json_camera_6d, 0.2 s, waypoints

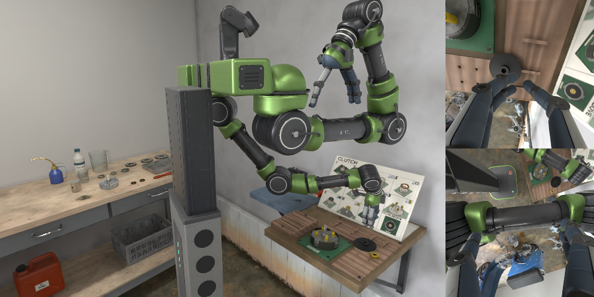R 315 -136 775, 3 96 27, 93 -13 34, 126, tips 0 -75 146, 12 74 147, -12 74 147. L 626 312 1166, 2 97 26, 78 -17 60, 9, tips 0 14 148, 12 -12 149, -12 -12 149. Base. Camera 1576, -4 -96 -27
{"right": {"position": [0.315, -0.136, 0.775], "rotation": [-0.359, -0.239, 0.902, 0.933, -0.127, 0.337], "gripper": 0.126, "thumb": [0.000, -0.075, 0.146], "index": [0.012, 0.074, 0.147], "middle": [-0.012, 0.074, 0.147]}, "left": {"position": [0.626, 0.312, 1.166], "rotation": [-0.621, -0.189, 0.761, 0.784, -0.174, 0.596], "gripper": 0.009, "thumb": [0.000, 0.014, 0.148], "index": [0.012, -0.012, 0.149], "middle": [-0.012, -0.012, 0.149]}, "base": [0.000, 0.000, 0.000]}

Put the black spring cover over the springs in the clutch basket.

{"right": {"position": [0.315, -0.136, 0.775], "rotation": [-0.359, -0.237, 0.903, 0.933, -0.127, 0.337], "gripper": 0.126, "thumb": [0.000, -0.075, 0.146], "index": [0.012, 0.074, 0.147], "middle": [-0.012, 0.074, 0.147]}, "left": {"position": [0.626, 0.312, 1.166], "rotation": [-0.621, -0.189, 0.761, 0.784, -0.174, 0.596], "gripper": 0.105, "thumb": [0.000, 0.067, 0.149], "index": [0.012, -0.063, 0.150], "middle": [-0.012, -0.070, 0.148]}, "base": [0.000, 0.000, 0.000]}
